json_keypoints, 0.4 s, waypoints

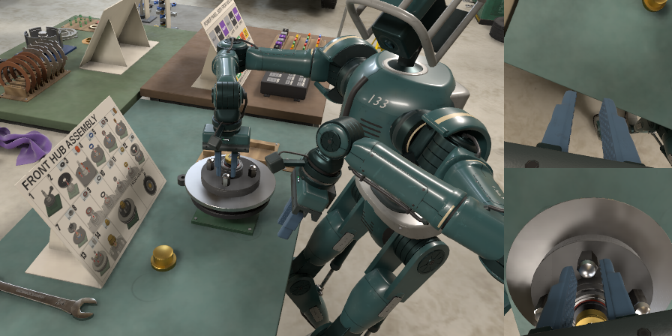R 418 -79 174, -1 0 -100, 94 -35 -1, 25. L 395 247 273, 31 -11 -94, -35 -94 -1, 25. Base. Camera 679 826 845, -28 -77 -57, -95 30 6
{"right": {"points": [419.3, -79.3, 294.5, 396.7, -71.5, 174.7, 438.9, -87.3, 174.2]}, "left": {"points": [357.7, 260.7, 386.4, 387.3, 226.3, 273.1, 403.0, 268.6, 273.4]}, "base": [0.0, 0.0, 0.000]}

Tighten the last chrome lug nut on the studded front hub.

{"right": {"points": [420.1, -79.4, 288.7, 399.7, -90.9, 168.8, 437.9, -67.0, 168.5]}, "left": {"points": [357.8, 260.9, 386.3, 387.4, 226.6, 272.9, 403.1, 268.8, 273.2]}, "base": [0.0, 0.1, 0.000]}
